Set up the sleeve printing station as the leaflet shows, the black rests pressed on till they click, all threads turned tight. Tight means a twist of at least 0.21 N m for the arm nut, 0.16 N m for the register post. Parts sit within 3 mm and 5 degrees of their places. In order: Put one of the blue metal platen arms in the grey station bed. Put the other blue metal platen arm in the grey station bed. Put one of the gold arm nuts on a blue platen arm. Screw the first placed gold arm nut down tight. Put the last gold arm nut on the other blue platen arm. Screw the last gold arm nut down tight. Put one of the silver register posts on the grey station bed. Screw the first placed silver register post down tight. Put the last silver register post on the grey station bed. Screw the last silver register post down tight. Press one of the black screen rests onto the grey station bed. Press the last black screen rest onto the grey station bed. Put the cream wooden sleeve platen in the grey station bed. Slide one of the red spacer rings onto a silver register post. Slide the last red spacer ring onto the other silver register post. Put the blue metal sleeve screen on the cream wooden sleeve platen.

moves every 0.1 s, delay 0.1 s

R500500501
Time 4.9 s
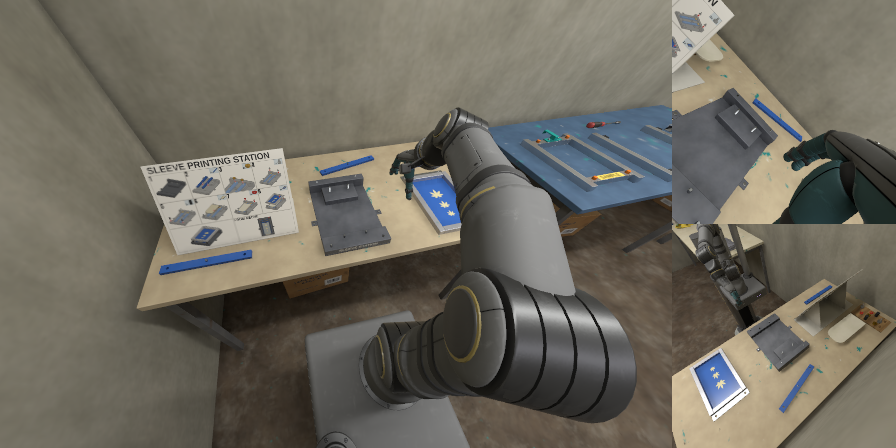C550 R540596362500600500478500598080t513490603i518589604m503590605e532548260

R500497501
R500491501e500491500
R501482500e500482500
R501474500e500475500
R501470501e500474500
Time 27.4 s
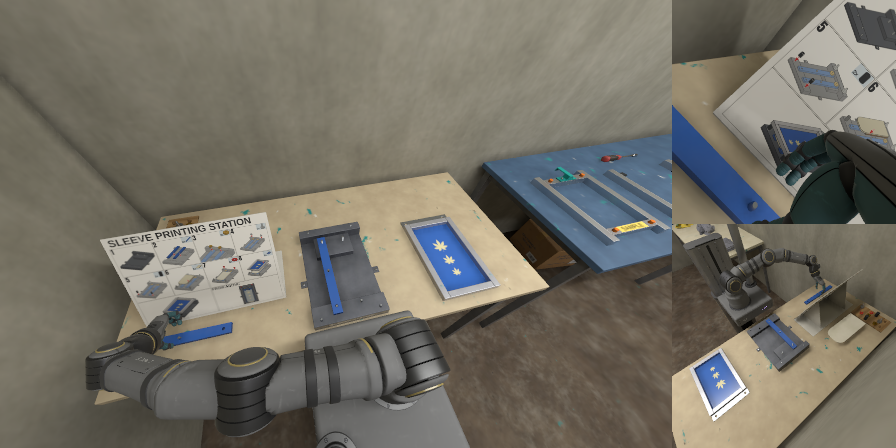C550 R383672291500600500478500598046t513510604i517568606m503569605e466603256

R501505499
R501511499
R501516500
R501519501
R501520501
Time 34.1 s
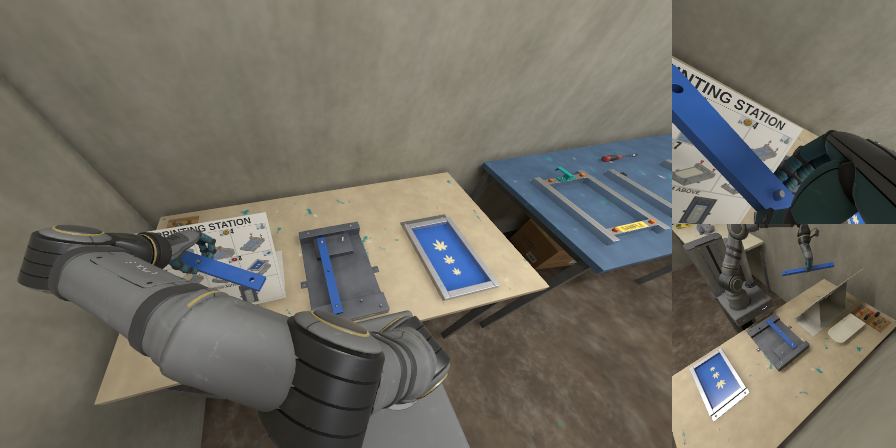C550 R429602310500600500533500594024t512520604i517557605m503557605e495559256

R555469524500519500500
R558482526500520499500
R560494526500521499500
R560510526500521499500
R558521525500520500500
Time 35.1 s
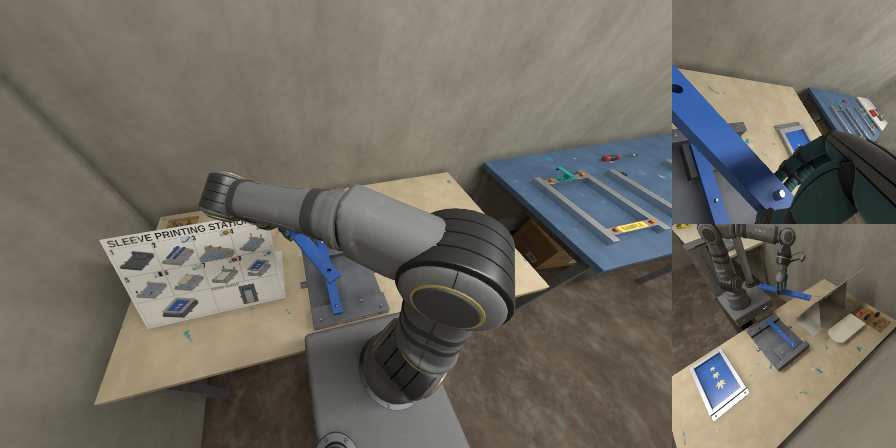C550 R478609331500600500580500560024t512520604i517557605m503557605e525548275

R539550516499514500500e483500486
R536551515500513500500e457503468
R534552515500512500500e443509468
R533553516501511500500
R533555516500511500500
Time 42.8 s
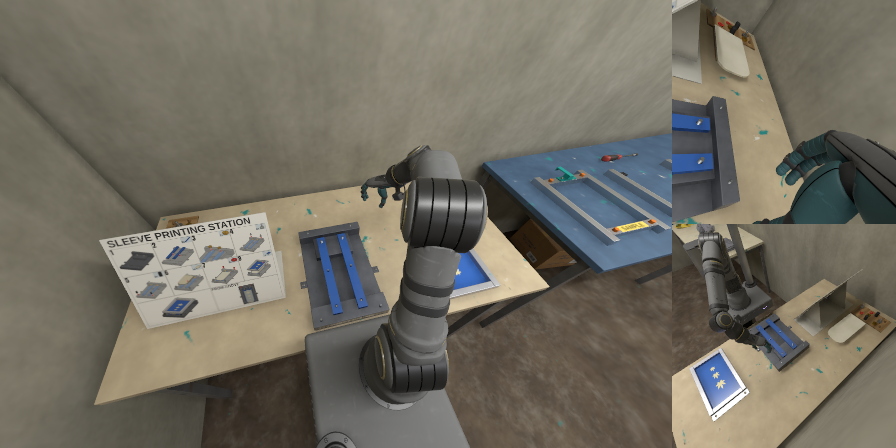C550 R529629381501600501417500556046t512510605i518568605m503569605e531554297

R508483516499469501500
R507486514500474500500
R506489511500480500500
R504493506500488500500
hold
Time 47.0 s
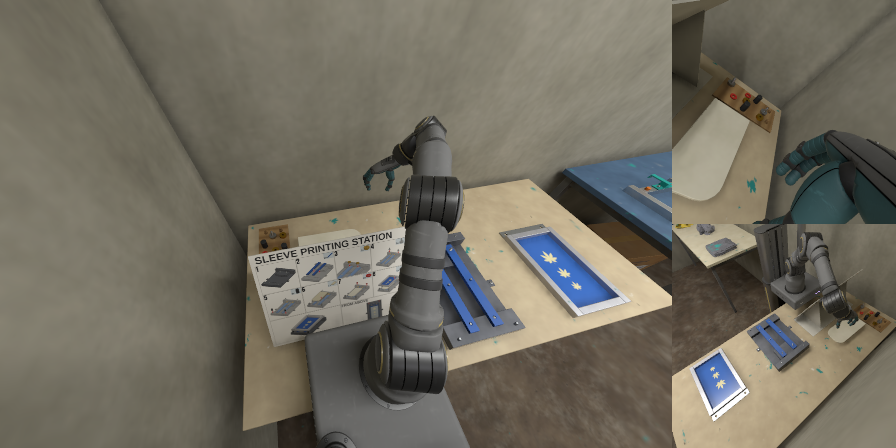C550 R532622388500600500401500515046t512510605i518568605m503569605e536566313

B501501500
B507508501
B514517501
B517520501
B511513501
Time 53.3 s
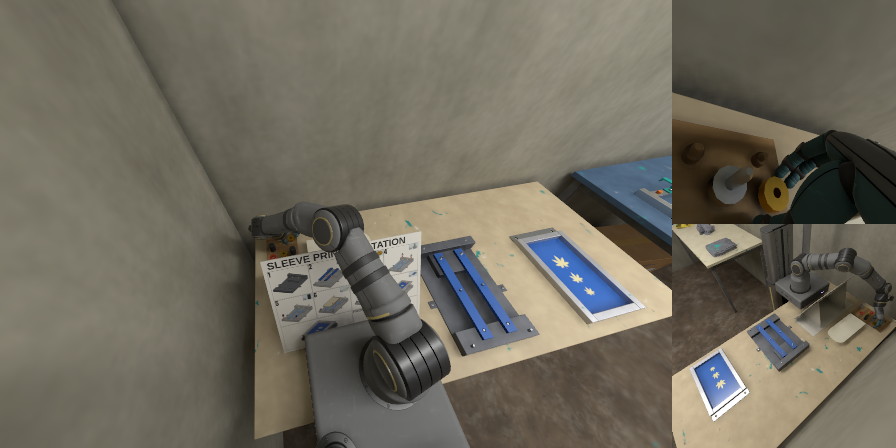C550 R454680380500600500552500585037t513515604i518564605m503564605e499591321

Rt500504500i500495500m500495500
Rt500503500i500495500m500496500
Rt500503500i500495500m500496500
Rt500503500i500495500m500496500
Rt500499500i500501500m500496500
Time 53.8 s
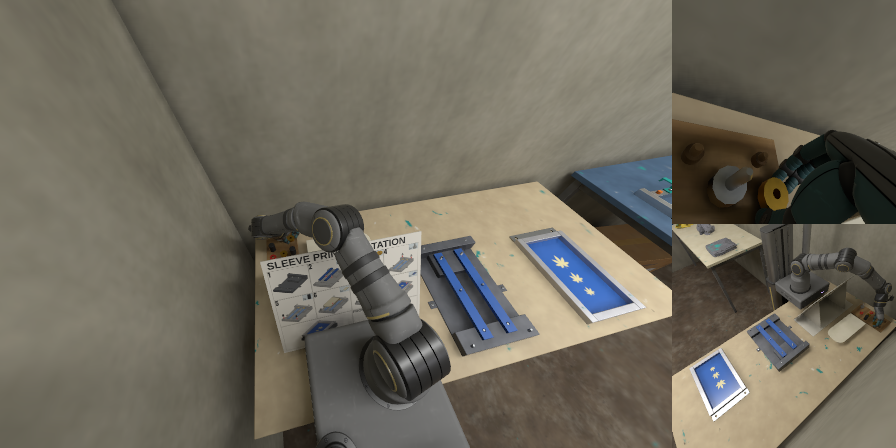C550 R454680380500600500552500585025t513520604i518557605m503557605e499591321

Ri500501500m500495500
Rm500495500
Rt500502500i500498500m500501500
Rt500506499i500495499m500500499
Rt500507499i500495499
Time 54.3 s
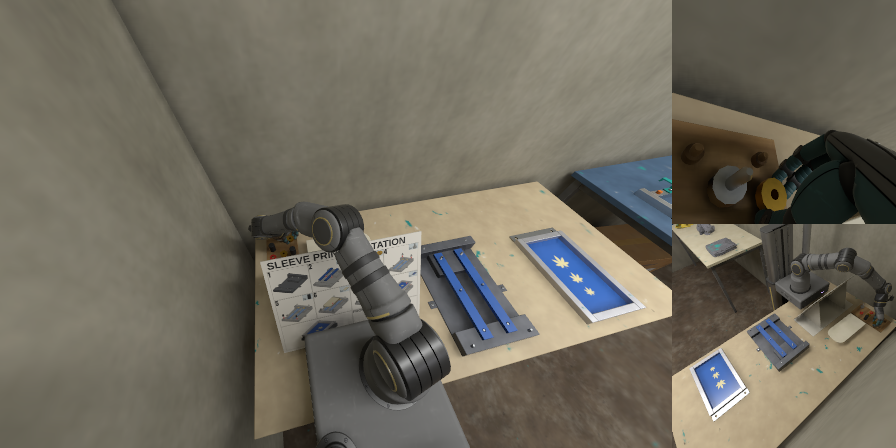C550 R454680380500600500552500585023t513519604i518557606m503552605e499591321

hold
hold
Rt501505499i500495499m500499500
Rt501507499
Ri500494499m500498500
R501497500t501508499
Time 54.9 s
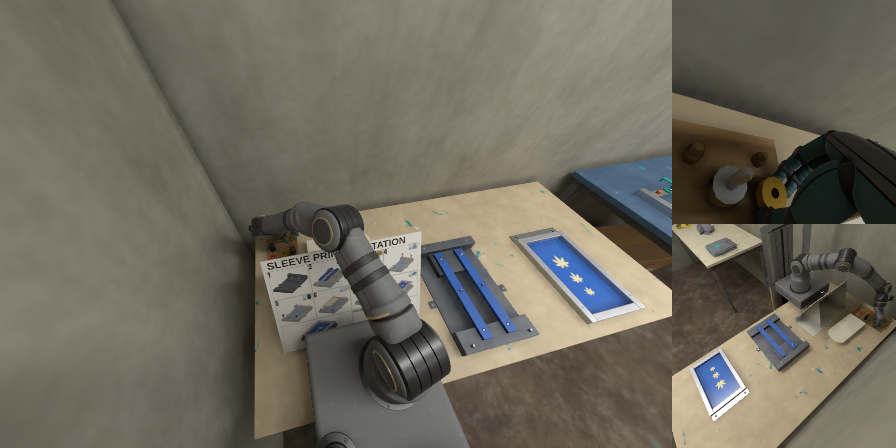C550 R454680380500600500552500585020t513521604i518556606m503552605e499591321

R502486500t501508498i499493498m500497499
R506472500t501509498
R520459498500501500500
R537454495499502500500
R552454493499503500500i500493498
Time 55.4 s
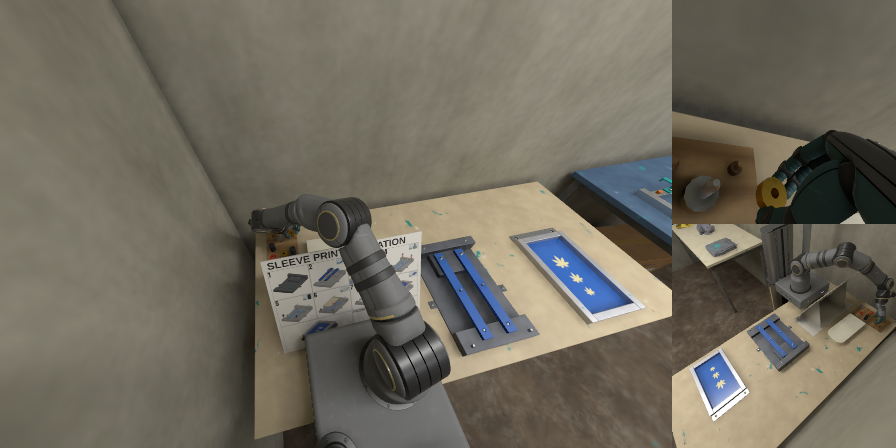C550 R460668379500600500553500585019t513521604i518555605m503551605e505580319

R561456492499503500500t501510498i500492498
R565458491500503500500t502511497e542455472
R567460491500504500500e540459467
R569463491500504499500e535464462
R570466491499504499500
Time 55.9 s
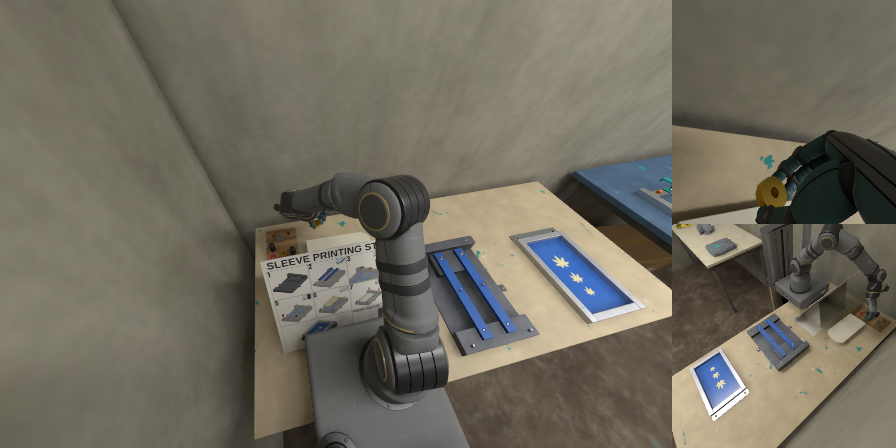C550 R488649375499600501557500582019t513522604i518555606m503551605e522560306

R572470490499504499500
R573473490499504500500
R574477490500504500500
R574481490500504500500
R575487490500505500500
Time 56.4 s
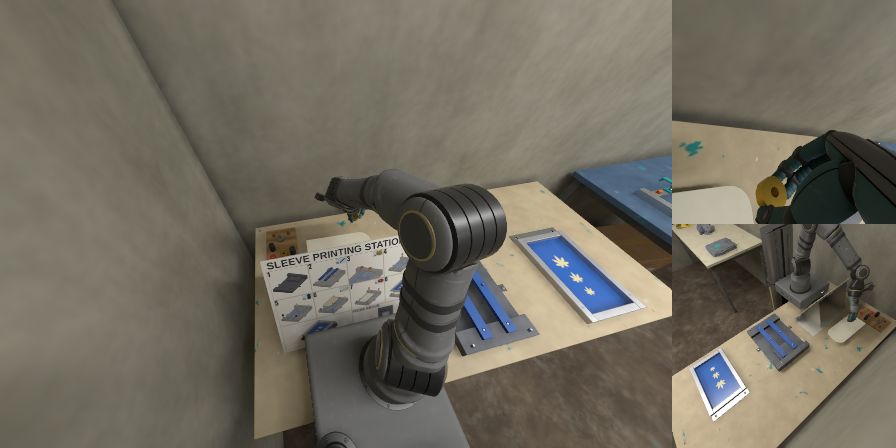C550 R517638371499600500562500579019t513522604i518555606m503551605e529551289

R576493490499505499500
R576500490499504499500
R576505490500504499500
R575511490500504500500
R575515490500504500500
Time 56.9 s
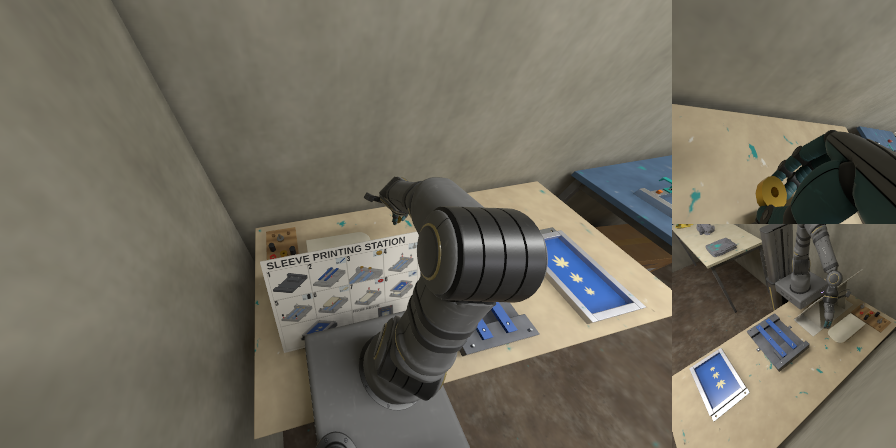C550 R551637367500600500567500575019t513522604i518555606m503551605e531548279

R574520490500504500500
R572523490500504499500
R570528490500504499500
R568530491500504499500
R564531491500504500500e534516522
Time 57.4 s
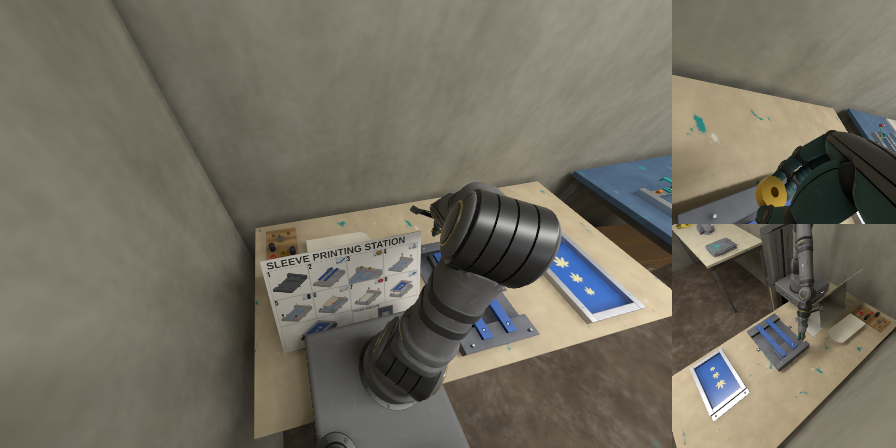C550 R584648362500600500571500570019t513522604i518555606m503551605e540551286

R559529492500503500500t500510498i499491497m501497499e534518520
R552526493500503500500e531518516
R543523495e525517515
R531521496500502499500e516515516
R520519498
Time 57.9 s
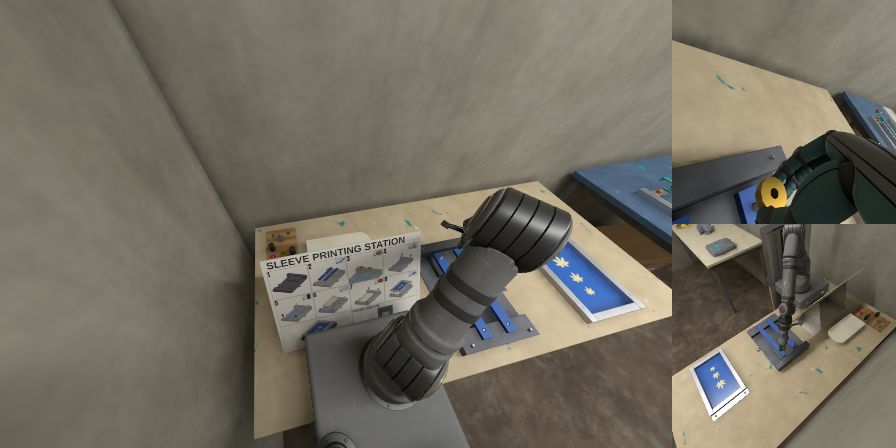C550 R608660358499600499574501567019t513521605i518555605m504551604e554558294

R510513500
hold
hold
hold
hold
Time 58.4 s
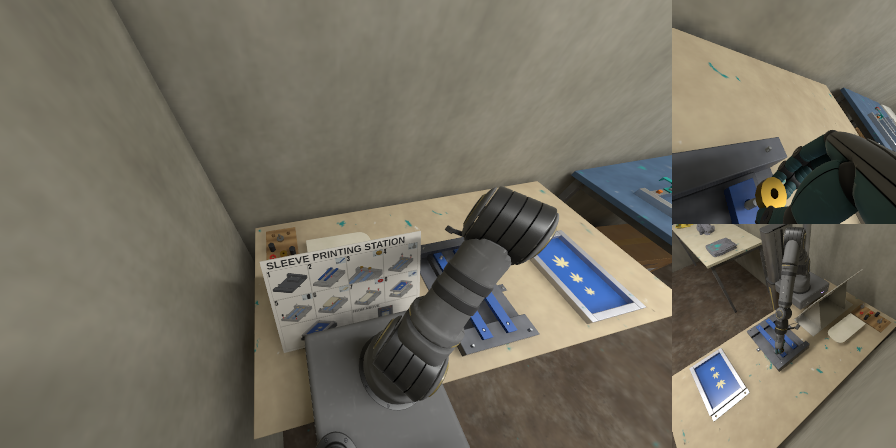C550 R612665358500600499575500567019t513521605i518554605m504551604e557562299

hold
hold
R499500501
hold
Rt501512497
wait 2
R499503499
R499507499
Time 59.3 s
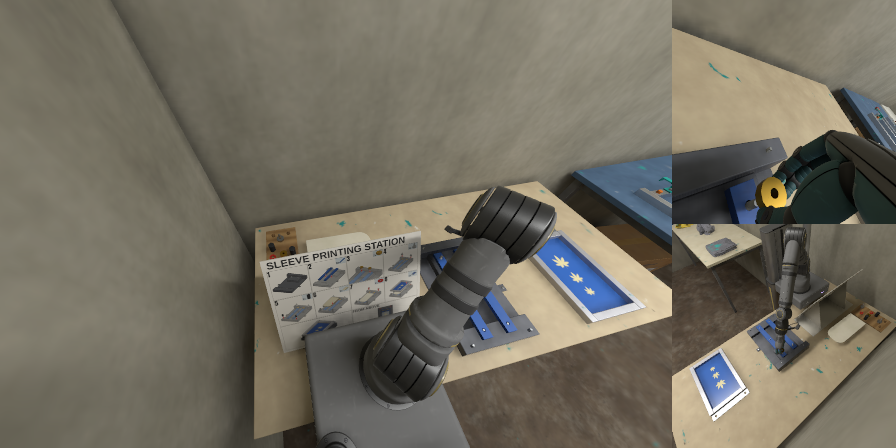C550 R612665358500600499575500566019t513521604i518555605m504551604e556562299

R499512500t501508498i500494499m500499500
R500515500
R500512500
R500507500
hold
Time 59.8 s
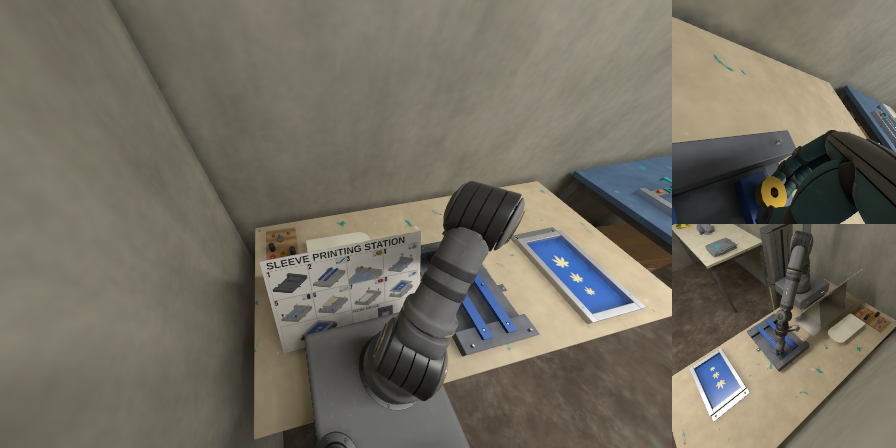C550 R612670357500600499575500566019t513522604i518556606m504552605e552565307

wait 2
Rt501504499i500496499
Rt500499500i500499500m500499500
Ri500501500m500501500
Rt500498500i500502500m500502500
Rt500498500i500502500m500503500
Rt500497500i500503500m500503500
R500500501t500496500i500505500m500508500
Rt500498500
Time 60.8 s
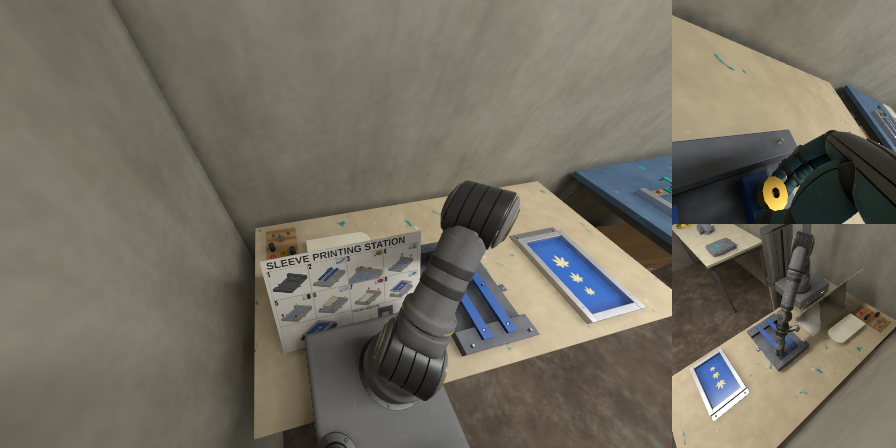C550 R612670358500600499575500566026t513518604i518559606m504555605e552565307

Ri499502499
R500500500
hold
hold
R497499507
R492496519
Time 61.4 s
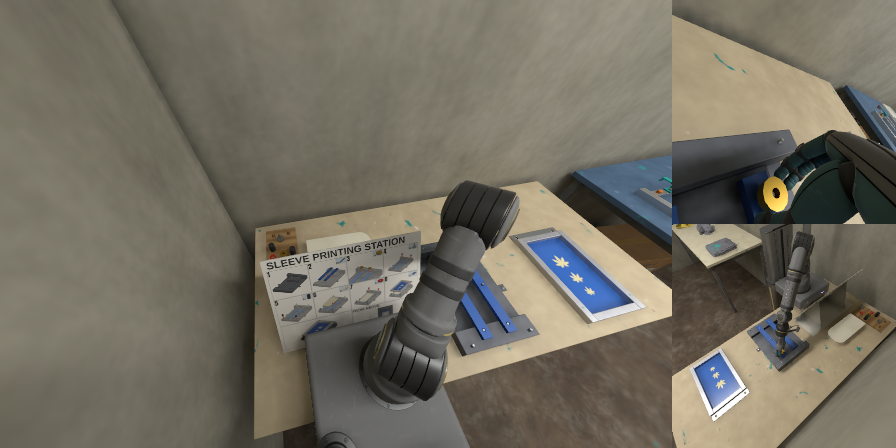C550 R612670358500600499575500566032t513517604i517562605m504562605e552565307

R486496520
R481497507
R488499488
R504501472e486498503
R520502470e503500499
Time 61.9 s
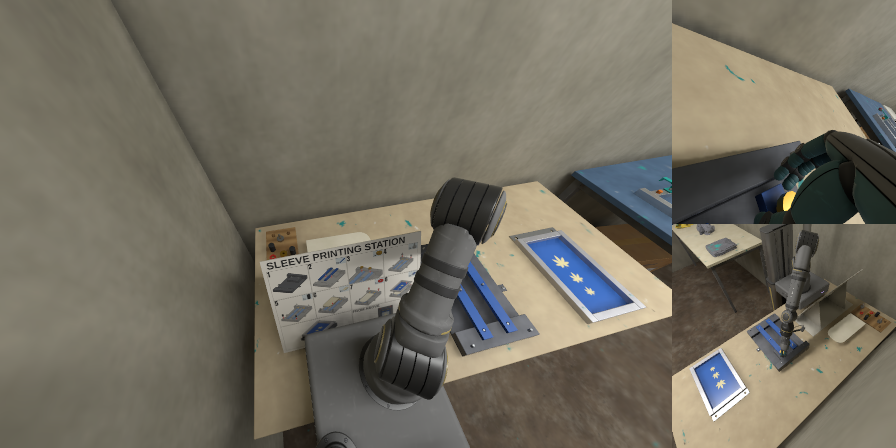C550 R607669359500600500574500567034t513517604i517562605m504565606e547564308

R529502476500501500500m499496499
R525502492i500496500m499494499
R514501511
R499499525m500499500
R482497531
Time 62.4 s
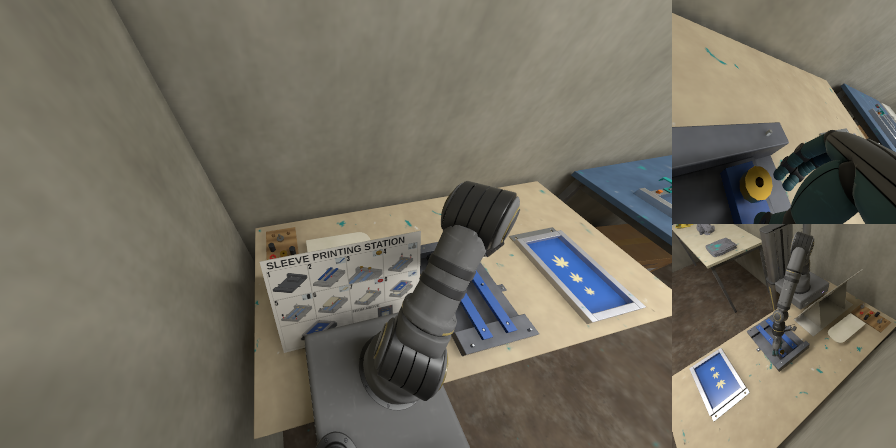C550 R615670356500600500575500566032t513517604i518562605m503561605e552566307

R473498523500500500500m500501500
R470499509t505505500e467499514
R485500488e466500514
R504500473e479501509
R520501471e499503504
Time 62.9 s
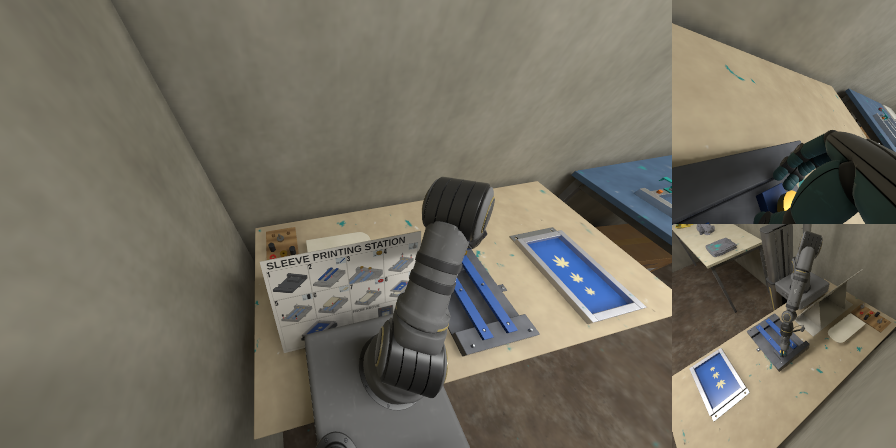C550 R606669360500600500575500567032t513517604i518561605m504563605e545565310

R529502477e513504500
R525501491m500494499e517505499
R515500510i499496499m500498500e514506501
R498499525
R482498531t500499500
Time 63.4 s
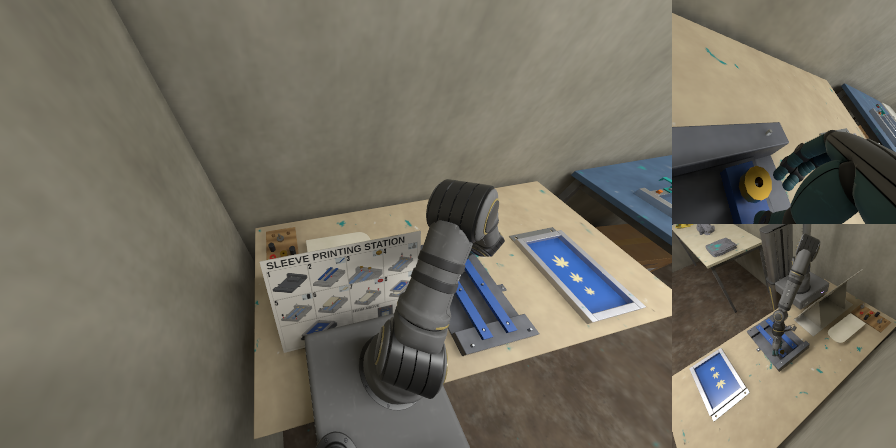C550 R615670357500600500575500566031t513517604i518561605m504561605e548568312

R472496524
R471497510t505504500
R485500488
R504502472
R520502470t500501500
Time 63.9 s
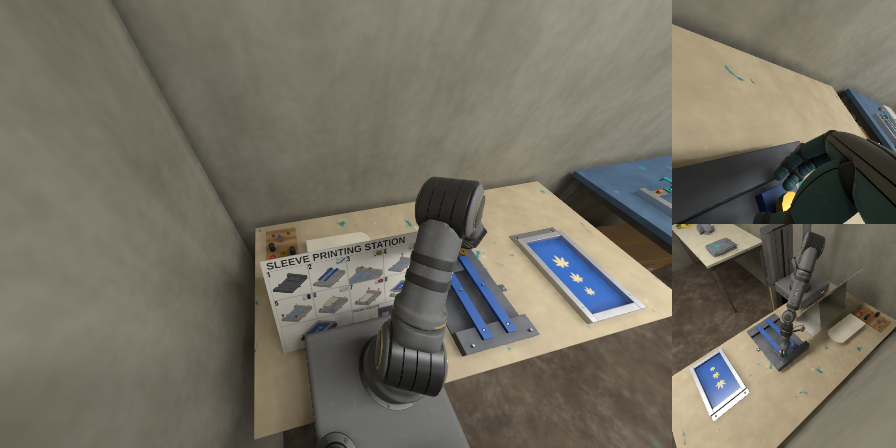C550 R607669359500600500575500567034t513517604i518561605m504565606e542566312

R529503476
R525502491i499497500m499494498
R515500511m500499499
R499499525
R482497531
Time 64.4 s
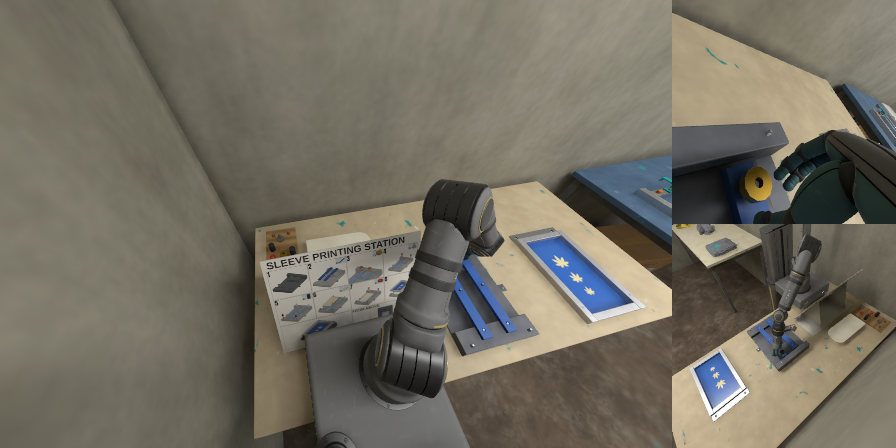C550 R615670356500600500575500566032t513517604i518562605m503561605e547568313

R472496523
R470497509
R485501488t503504500
R504502472t501501500
R520503471
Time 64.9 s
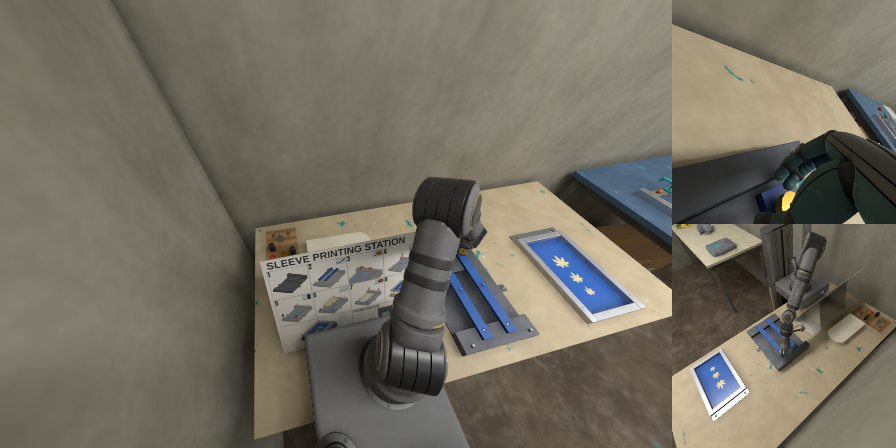C550 R606670360500600500575500566032t513517605i518561605m504563605e542566313

R529503477m499496500
R525502486m499494500
R515500494m500498500
hold
Rm500501500
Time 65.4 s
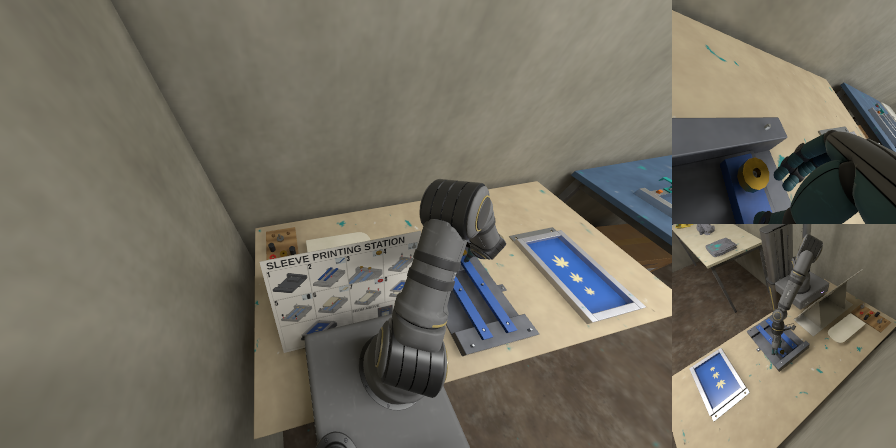C550 R615670353500600500575500566032t513517604i518562605m503561605e546568313

hold
hold
R500499511
R498499522
R487497531
R476496530
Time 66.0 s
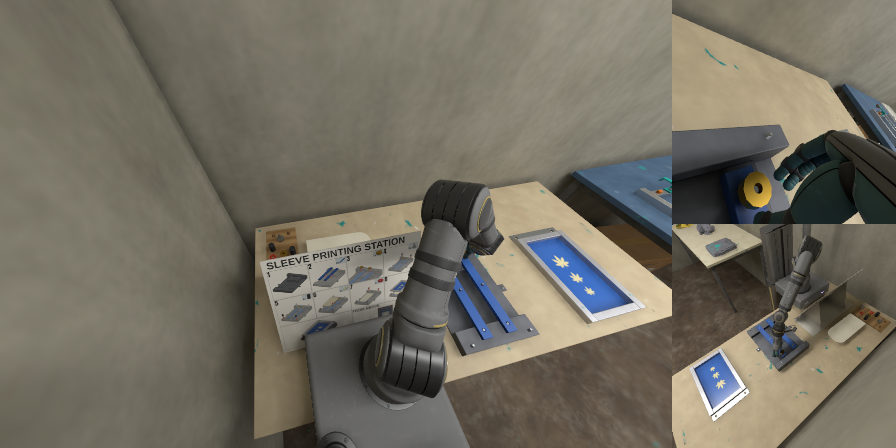C550 R614670358500600499575500566034t510515605i518562605m503562605e547569313

R470496517
R475498499t505507500
R494501478t501503500
R512503469t500501500
R526503474m500499500
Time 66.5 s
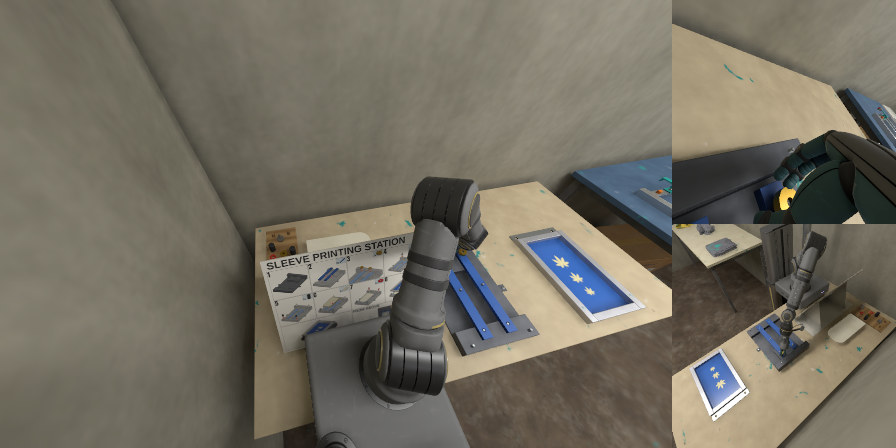C550 R607669359500600500575500567033t513517605i518562605m504566606e542566313

R529503483m500493499
R521501502
R507500519m500499500
R489498529
R475496529
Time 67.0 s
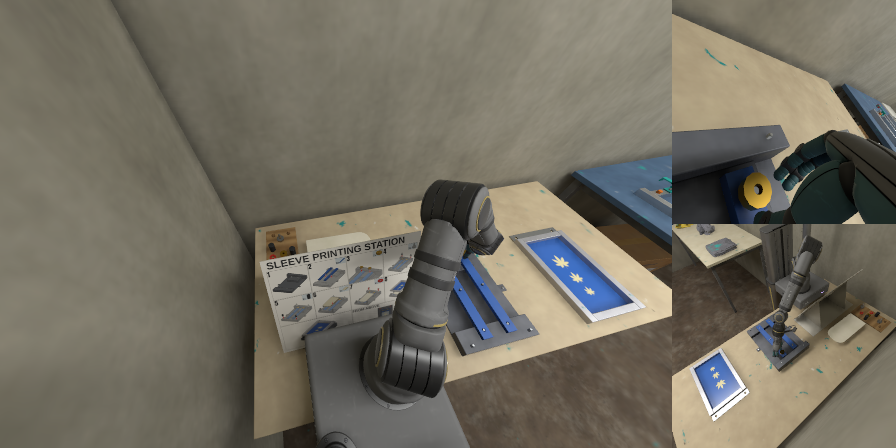C550 R615670357500600500575500566032t512517605i518562605m504561605e546569314

R470496517
R476498499t506506500
R495501479t502503500
R513503469t500501500
R525503473
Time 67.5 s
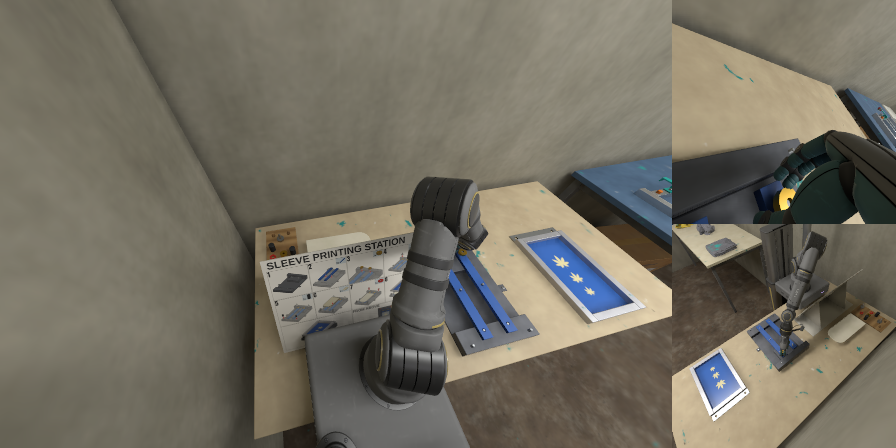C550 R607669359500600500575500567033t513517605i518562605m504565606e542567313

R528503483
R520501502
R508500519
R489498529
R476496529
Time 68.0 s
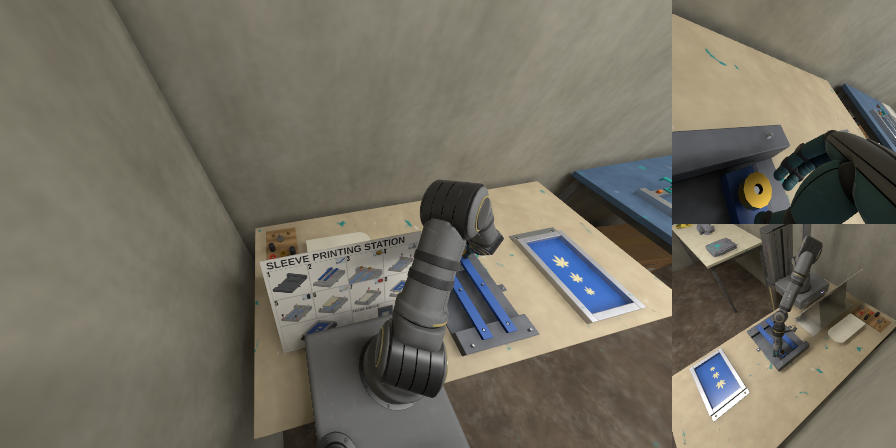C550 R615670357500600500575500566032t512517605i518562605m503562606e546569314

R470495517
R476498500t506506500
R494502479
R512503469t501501500
R525503473
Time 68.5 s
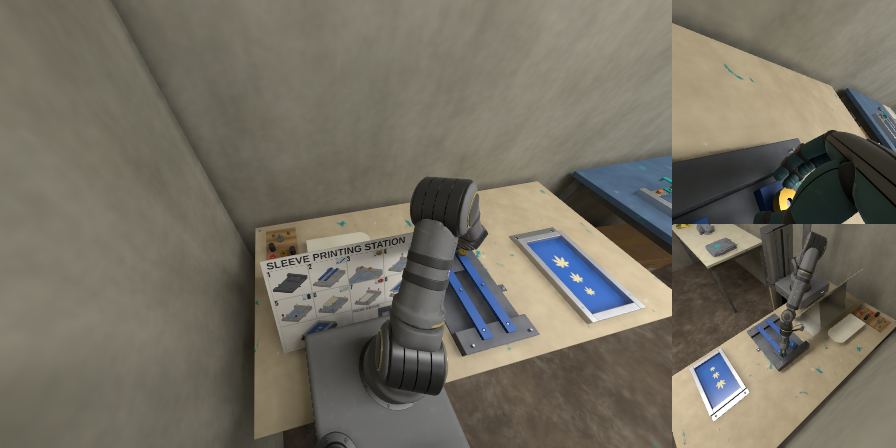C550 R608670357500600500575500567034t513517605i518562605m504567606e542567313

R528503483
R520501502m500497499
R508500519
R490498529
R476495529
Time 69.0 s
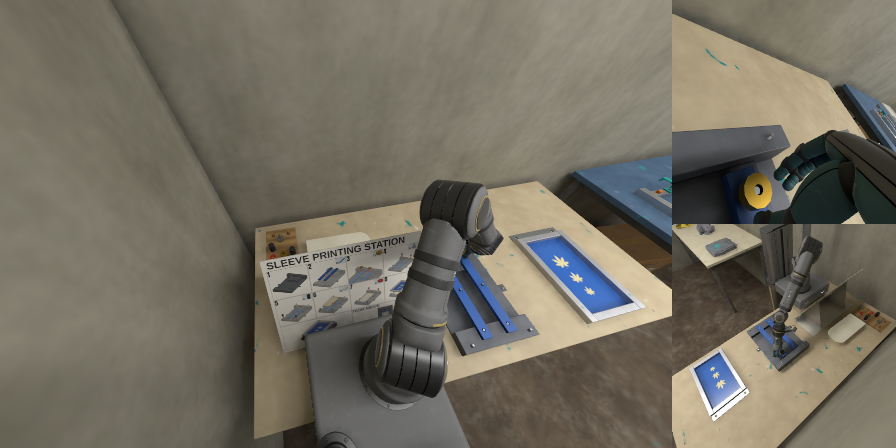C550 R615671357500600500575500566032t512517605i518562605m504561605e546569314

R470495517m500501500
R476497500t506506499
R494502479t502503499
R512504469t500501500
R525504473m500499500
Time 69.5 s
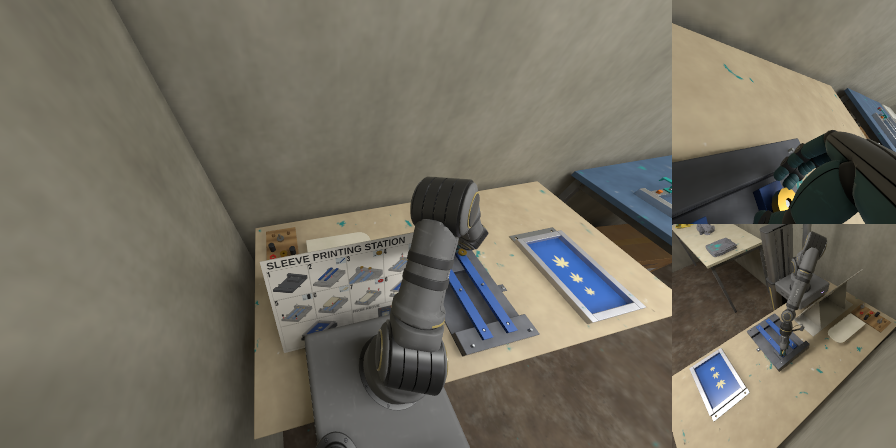C550 R608669358500600500575499567034t513518604i518562605m504567606e541567313

R528503481
R520501491
hold
hold
R501500500
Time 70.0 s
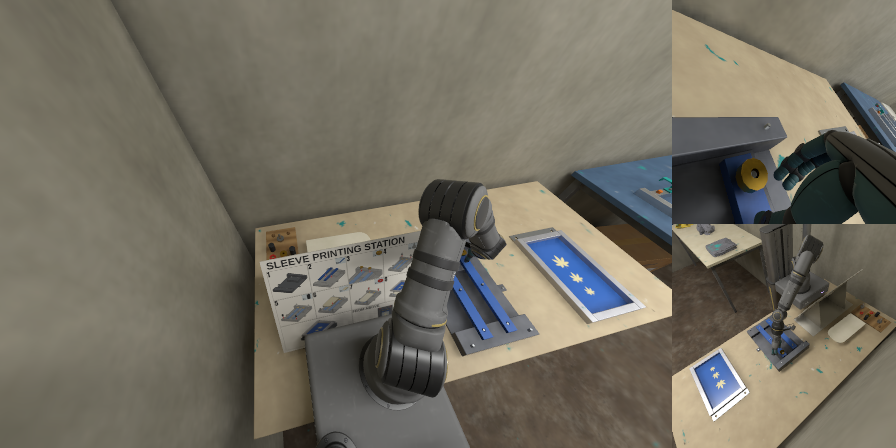C550 R615670353500600500575500566031t513517605i518562605m504562605e546568313

hold
R500500502
R500499511
R498499521
R488497529
R476496529
